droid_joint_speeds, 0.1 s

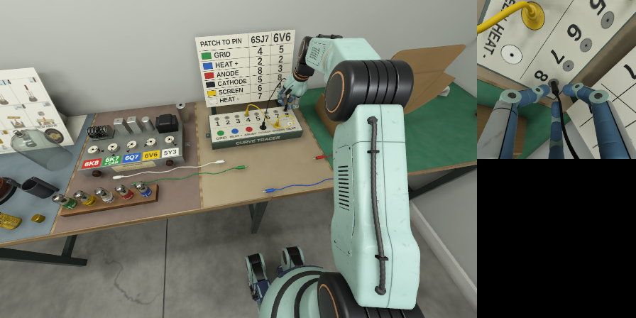R joints 13 43 58 8 58 -25, 659 -134 91, 21 3 -98, 97 15 21, 25, tips 0 -21 146, 18 10 146, -18 10 146. Torso joints 205. Base. Head -10 56. Camera 47 198 621, 55 -10 -83, -17 -98 0

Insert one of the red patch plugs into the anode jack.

[-0.02, -0.32, -0.18, -0.12, 0.48, 0.04, 0.79, 0.000, 0.000, 0.000, 0.000, 0.000, 0.000, 0.003, -0.006, 0.011, 0.000, 0.000, 0.000, 0.00, 0.00, 0.00]
